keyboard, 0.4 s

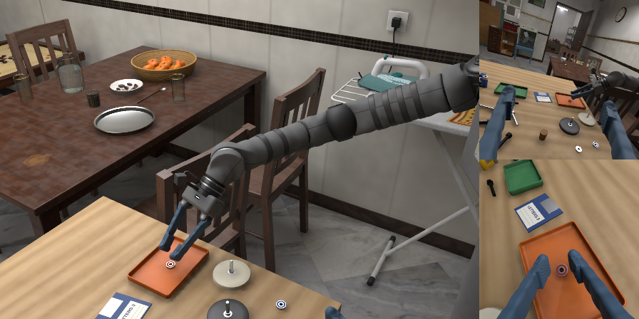R -169 729 786, -54 67 -50, -68 0 73, 28. L 83 529 366, -74 7 67, 66 -13 74, 124. Camera 1583, 0 52 85, 100 1 0

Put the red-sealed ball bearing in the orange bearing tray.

R> d23 r51 w22 z43
